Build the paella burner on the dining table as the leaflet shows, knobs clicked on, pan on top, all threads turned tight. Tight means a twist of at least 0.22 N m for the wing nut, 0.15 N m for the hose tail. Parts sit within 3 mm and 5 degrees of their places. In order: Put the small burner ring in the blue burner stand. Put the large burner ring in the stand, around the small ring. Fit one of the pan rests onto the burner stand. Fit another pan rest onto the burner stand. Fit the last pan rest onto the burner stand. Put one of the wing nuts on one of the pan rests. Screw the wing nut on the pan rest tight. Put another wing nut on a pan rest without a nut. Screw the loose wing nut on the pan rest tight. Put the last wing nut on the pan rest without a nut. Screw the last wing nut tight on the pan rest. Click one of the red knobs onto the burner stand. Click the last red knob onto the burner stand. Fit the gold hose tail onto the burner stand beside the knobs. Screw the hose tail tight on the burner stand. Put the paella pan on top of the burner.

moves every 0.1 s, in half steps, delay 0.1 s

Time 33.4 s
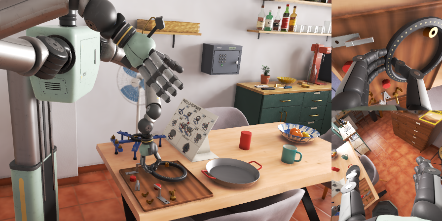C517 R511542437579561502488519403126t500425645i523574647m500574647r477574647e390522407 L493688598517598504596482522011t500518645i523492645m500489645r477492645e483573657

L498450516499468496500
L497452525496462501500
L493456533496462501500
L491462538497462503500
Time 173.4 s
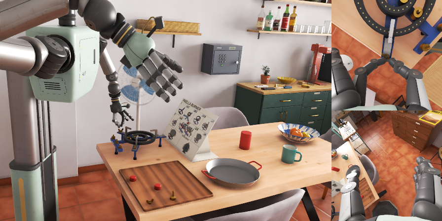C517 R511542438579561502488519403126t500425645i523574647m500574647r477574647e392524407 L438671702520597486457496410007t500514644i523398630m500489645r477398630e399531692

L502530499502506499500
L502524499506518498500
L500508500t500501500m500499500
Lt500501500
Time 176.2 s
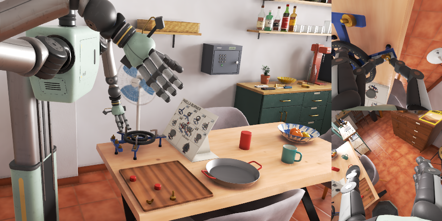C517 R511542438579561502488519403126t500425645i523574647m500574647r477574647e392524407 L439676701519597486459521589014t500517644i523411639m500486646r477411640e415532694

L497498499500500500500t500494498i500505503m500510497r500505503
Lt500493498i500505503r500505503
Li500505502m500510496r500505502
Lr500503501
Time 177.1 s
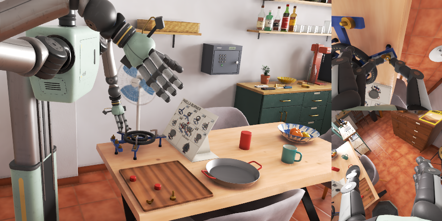C517 R511542438579561502488519403126t500425645i523574647m500574647r477574647e392524407 L439676701519597486464521591015t500518645i523421644m500485646r477420644e415532694

Li500491495m500503499r500491495
L497500499500504500500i500491494m500503499r500491495
Lt500496499i500493495m500504499r500493495
Lt500495498i500496498m500506498r500497498
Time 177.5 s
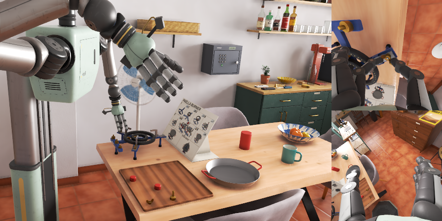C517 R511542438579561502488519403126t500425645i523574647m500574647r477574647e392524407 L439676702520597486469520593016t500518645i523411639m500484646r477410639e415532694

L497498499498492501500t500496499i500497498m500505499r500497498
L499498498497478503500t500499499i500494496m500501499r500494495
L501480491497478503500t500501500i500491493m500498500r500490492
L506456481t500502500i500491493m500496500r500491493
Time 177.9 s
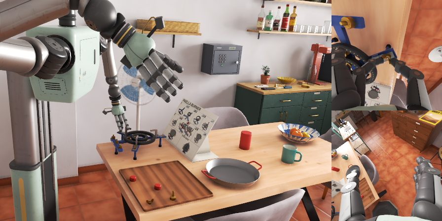C517 R511542438579561502488519403126t500425645i523574647m500574647r477574647e392524407 L439675701519597486458521588016t500519645i523403634m500485646r477404634e414530694

L518454452499500503500t500502500i500494495r500494495
L527470419500502506500
L535484401501502508500
L540490397501500508500r500497497
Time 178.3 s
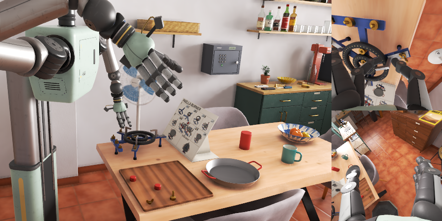C517 R510541438579561502488519403126t500425645i523574647m500574647r477574647e392524407 L443668688516598486457520588021t500520645i523398629m500481646r477400632e411524693

L538494398501500508500r500496496
L537494396499502509500r500496496e513528506
L537496396499502509500e520538507
L538496398500500506500e539542507
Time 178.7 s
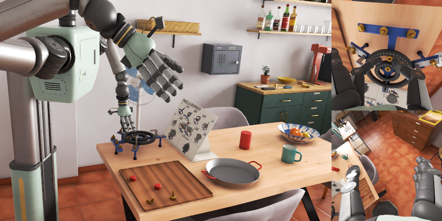C517 R511542438579561502488519403126t500425645i523574647m500574647r477574647e392524406 L453667663509599487457516589021t500521645i523398629m500481646r477401632e415530694

L537498396500500506500e552548506
L537500396499502509500r500497497e556562502
L538500398499502509500t500497500m500503500
L538500398501500508500t500494498i500501501m500508497r500497497
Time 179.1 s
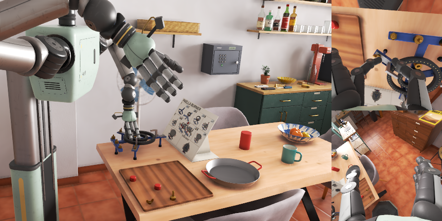C517 R511542438579561502488519403126t500425645i523574647m500574647r477574647e391524407 L460667643504599487456514589021t500520645i523398629m500481646r477401633e424538695

L536500398501500508500t500500501i500500499m500499500r500496496
L537502396500502506500t500499500i500500499m500500501
L535504397500502506500t500491497i500502502m500513496r500497498
L537504396501500508500t500500501i500499500m500498501r500497497
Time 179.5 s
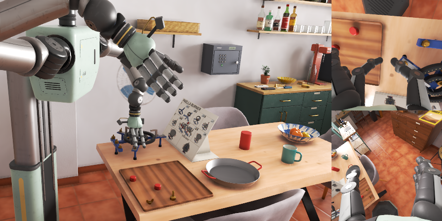C517 R511542438579561502488519403126t500425645i523574647m500574647r477574647e391524407 L468667621499599487457511589016t500518645i523398629m500484646r477402633e442555691

L536504398499500509500t500501501m500498501r500496496
L537504396499500509500
L536506398501500508500m500498501
L536508398501500508500t500501500e589546408
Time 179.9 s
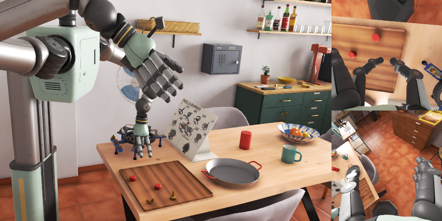C517 R511542438579561502488519403126t500425645i523574647m500574647r477574647e391524407 L477669598492599487456508590014t500517645i523397629m500485646r477398629e463570677

L535508397501500508500e583536404
L535510397499502509500e582518400
L536512398498502507500e574508397
L536512403500500506500e558510399
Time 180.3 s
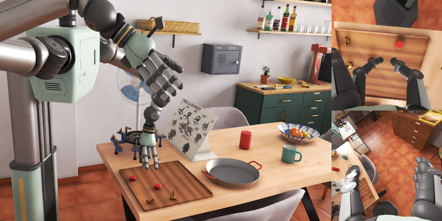C517 R511542437579561502488519403126t500425645i523574647m500574647r477574647e391524407 L485671576485598488457505590015t500517645i523398629m500484647r477397629e482578656

L534516399500500506500e554504389
L536520398498502507500e547500388
L536524405498502507500e533508389
L533530408500500506500e520514390
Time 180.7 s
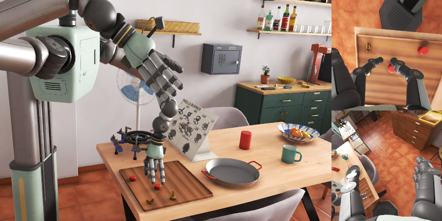C517 R511542437579561502488519403126t500425645i523574647m500574647r477574647e391524407 L493675554480597488457502590015t500518645i523398629m500484647r477397629e493579632

L527538425500500506500
L518542452500500504500
L508532476
L502514493
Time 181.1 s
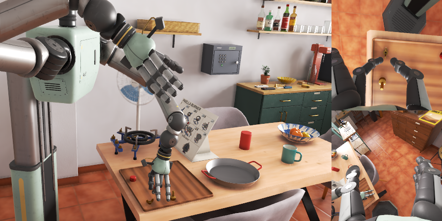C517 R511542437579561502488519403126t500425645i523574647m500574647r477574647e391524407 L498684539475596489457499590015t500518645i523398629m500484647r477397629e496583611

hold
hold
hold
hold
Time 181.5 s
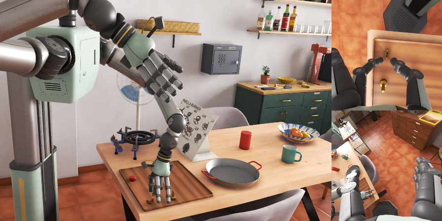C517 R511542438579561502488519403126t500425645i523574647m500574647r477574647e391524407 L498685539476596489457500590015t500518645i523398629m500484647r477397629e495583609

hold
L497498503
hold
hold
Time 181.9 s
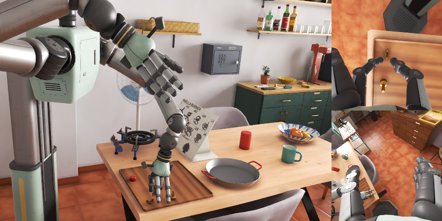C517 R511542437579561502488519403126t500425645i523574647m500574647r477574647e391524407 L498685539476596489457500590015t500518645i523398629m500484647r477397629e495583610

hold
hold
L501516504499504503500
L503532503499508503500
L501536504498506501500
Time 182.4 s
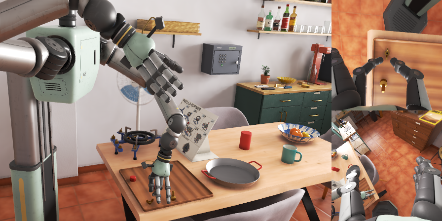C517 R511542437579561502488519403126t500425645i523574647m500574647r477574647e391524407 L499686539475596489458500591015t500518645i523398629m500484647r477397629e495584609

L501528502
L497522503
L496518501t500498500m500502500
L499512503t500495500m500505500
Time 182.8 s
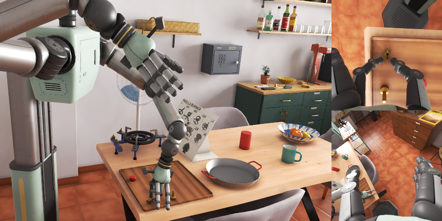C517 R511542437579561502488519403126t500425645i523574647m500574647r477574647e391524407 L499694539474596489461500592015t500518645i523398629m500484647r477397629e493587606

Lt500495500
L498500501t500495500m500505500
Lt500495500m500505500
Lt500495500m500505500
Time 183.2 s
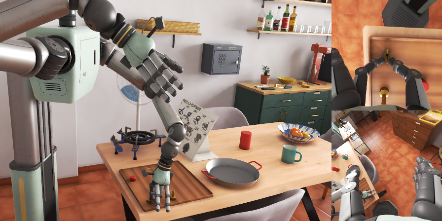C517 R511542437579561502488519403126t500425645i523574647m500574647r477574647e391524407 L499695539474596489461500592006t500513645i523398629m500489647r477397629e493587605

L499498503t500495500m500505500
Lt500494497m500510495r500501501
Lt500480489i500503502m500531481r500504503
Lt500469478i500506505m500545462r500506505
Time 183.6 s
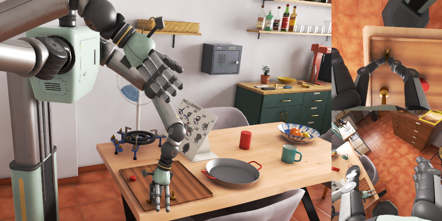C517 R511542437579561502488519403126t500425645i523574647m500574647r477574647e391524407 L499695539474596489461500592000t500510645i523398629m500492647r477398629e493587605

Lt500466474i500508506m500548455r500506505
Lt500466475i500506505m500548455r500506505
Lt500468477i500504503r500506505
L499494503497500499500i500502501r500507504
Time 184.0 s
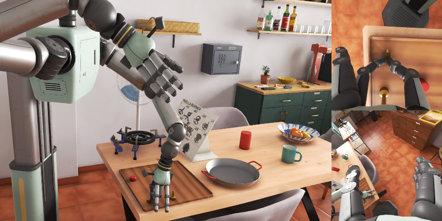C517 R511542437579561502488519403126t500425645i523574647m500574647r477574647e391524407 L499695539474596489461500592000t500507643i523409638m500493646r477404634e493587605

L499476503485500495500r500507504
L498452507474502488500r500507504
L496430512481508488500i500504502r500507504
L498420516492514490500i500505503r500506503e517458545
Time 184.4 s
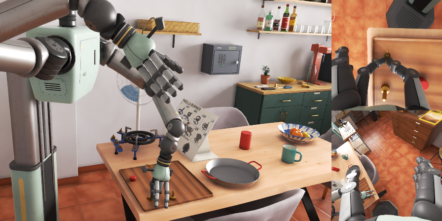C517 R511542437579561502488519403126t500425645i523574647m500574647r477574647e391524407 L499690539478595480461511592000t500507643i523411640m500493646r477412640e493587616

L500430528498524490500i500506503r500506503
L499452543500532489500i500505503r500505503
L500466556500536489500
L499472565500536489500i500503501m500549454r500503502
